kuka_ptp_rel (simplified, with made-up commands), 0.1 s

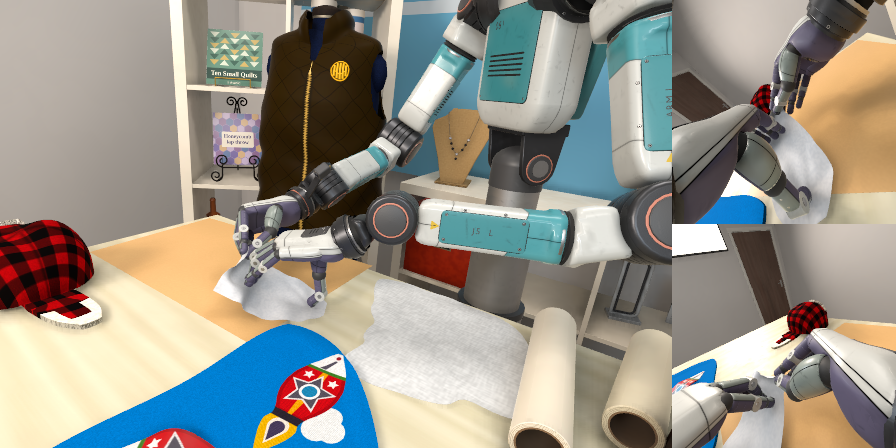R joints 24 16 -57 83 -16 -20 109, 525 107 853, 22 81 -54, 98 -18 13, 0, tips 15 46 121, 21 53 121, 3 49 124, -13 48 120, -28 50 106. L joints -5 26 -20 105 14 -32 9, 468 153 810, 33 -11 -94, -89 30 -35, 85, tips 17 5 119, 21 -95 122, 4 -94 123, -13 -95 120, -28 -94 102. Torso joints 502. Camera 481 741 1122, -15 -93 -32, -99 14 6

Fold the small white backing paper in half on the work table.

R: PTP_REL {A1 -0.32, A2 -0.03, A3 0.14, A4 0.14, A5 -0.24, A6 0.01, A7 -0.04}
L: PTP_REL {A1 0.03, A2 0.04, A3 -0.04, A4 -0.26, A5 0.08, A6 0.25, A7 -0.04}
L: GRIP(92.6)
L: SET_index({index_x 0.0, index_y -1.0, index_z -1.0})
L: SET_middle({middle_x 0.0, middle_y -1.0, middle_z 0.0})
L: SET_ring({ring_x 0.0, ring_y -1.0, ring_z 0.0})
